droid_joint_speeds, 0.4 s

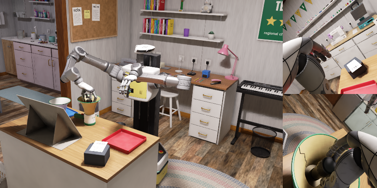R joints 116 55 -125 81 -10 65 85, 617 -113 181, 0 0 -100, -30 95 0, 49, tips 13 18 134, 26 84 135, 7 83 135, -11 43 71. L joints 90 69 -66 136 41 -96 94, 625 189 298, 49 9 -87, -85 -15 -50, 93, tips 10 3 134, 25 -106 136, 7 -105 135, -11 -107 131. Torso joints 531. Base. Camera 2044 1039 881, -84 -43 -33, -46 88 3

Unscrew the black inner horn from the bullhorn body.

[0.00, 0.00, 0.00, 0.01, 0.00, -0.01, 0.00, 0.63, 0.003, 0.017, 0.000, 0.000, -0.017, 0.000, 0.000, -0.015, 0.001, 0.000, 0.000, 0.000, 0.00, 0.00, 0.00, 0.00, 0.00, 0.00, 0.00, 0.10, 0.000, 0.000, 0.000, 0.000, 0.000, 0.000, 0.000, 0.000, 0.000, 0.000, 0.000, 0.000, 0.000, 0.000, 0.000, 0.000]
